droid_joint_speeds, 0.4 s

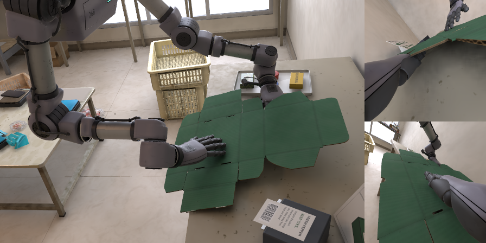R joints -19 -1 110 49 -66 -64, 331 -114 791, 10 29 -95, 57 77 29, 31, tips 56 104 75, 31 146 94, 5 153 102, -20 145 98, -44 119 89. L joints 31 7 43 70 -75 -99, 546 147 781, 10 -40 -91, -22 89 -41, 29, tips 56 -104 74, 30 -143 97, 5 -153 102, -20 -144 98, -44 -120 88. Torso joints 532. Base. Camera 574 -929 1512, -26 80 -54, 96 23 -13

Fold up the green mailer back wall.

[0.09, 0.00, -0.31, 0.00, 0.12, -0.15, 0.68, 0.000, 0.000, 0.000, 0.000, 0.000, 0.000, 0.000, 0.000, 0.000, -0.001, 0.001, -0.004, 0.000, 0.000, 0.000, -0.05, 0.00, 0.03, 0.07, 0.00, -0.03, 0.69, 0.000, 0.000, 0.000, 0.000, -0.002, -0.001, 0.000, -0.001, 0.000, 0.000, 0.000, 0.000, 0.000, 0.000, 0.000, 0.000, 0.000, 0.000, 0.000]
